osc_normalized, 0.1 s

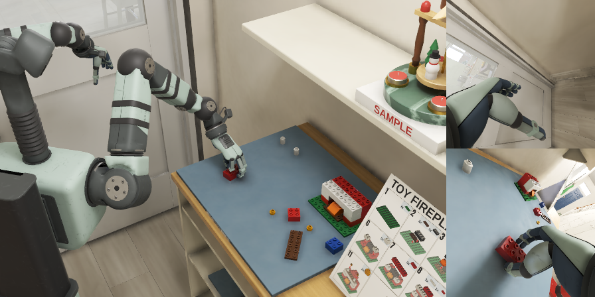R 389 -391 31, -1 -1 -100, -54 -84 2, 42, tips 13 12 104, 20 67 105, 5 67 105, -8 34 56. L 516 60 234, 0 0 -100, -100 0 0, 81, tips 13 10 103, 18 -89 104, 3 -89 105, -11 -90 102. Base. Camera -806 -761 1063, 75 25 -61, 28 -96 -5

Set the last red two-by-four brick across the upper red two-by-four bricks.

[0.006, -0.002, -0.005, 0.000, 0.000, 0.000, -0.04, 0.000, 0.000, 0.000, 0.000, 0.000, 0.000, 0.000, 0.000, 0.000, 0.000, 0.000, 0.000, 0.000, 0.000, 0.000, 0.000, 0.000, 0.000, -1.00, 0.000, 0.000, 0.000, 0.000, 0.000, 0.000, 0.000, 0.000, 0.000, 0.000, 0.000, 0.000, 0.000, 0.000, 0.000]
